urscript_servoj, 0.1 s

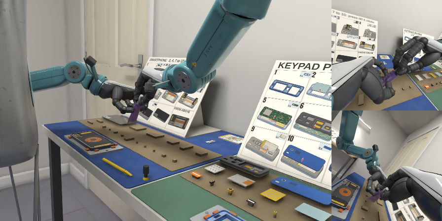R joints 92 34 -125 99 -134 -26 -147, 426 13 144, 0 63 -77, 17 76 62, 0, tips 15 39 124, 25 54 125, 6 54 125. L joints 12 29 -33 117 34 -43 59, 430 36 100, 1 -80 -60, -100 -1 0, 6, tips 18 -32 106, 22 -61 109, 6 -45 63. Torso joints 336. Base. Camera 34 -585 252, 62 77 -19, 78 -62 4
servoj([1.6074, 0.5912, -2.1876, 1.7272, -2.3345, -0.4453, -2.5609]) # right
rq_move(255) # right
set_thumb([0.015, 0.039, 0.124]) # right
set_index([0.025, 0.054, 0.125]) # right
set_middle([0.006, 0.054, 0.125]) # right
servoj([0.2041, 0.5079, -0.5764, 2.0449, 0.5981, -0.7442, 1.0309]) # left
rq_move(238) # left
set_thumb([0.018, -0.032, 0.106]) # left
set_index([0.022, -0.061, 0.109]) # left
set_middle([0.006, -0.045, 0.063]) # left
set_torso([0.336])
set_base([0.000, 0.000, 0.0000])

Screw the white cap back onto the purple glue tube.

servoj([1.5878, 0.6068, -2.1642, 1.7413, -2.3129, -0.4210, -2.5724]) # right
set_thumb([0.015, 0.051, 0.120]) # right
set_index([0.022, 0.047, 0.123]) # right
set_middle([0.006, 0.048, 0.123]) # right
servoj([0.2031, 0.5088, -0.5770, 2.0451, 0.5981, -0.7407, 1.0286]) # left
rq_move(255) # left
set_thumb([0.019, -0.043, 0.101]) # left
set_index([0.021, -0.047, 0.100]) # left
set_middle([0.006, -0.045, 0.062]) # left
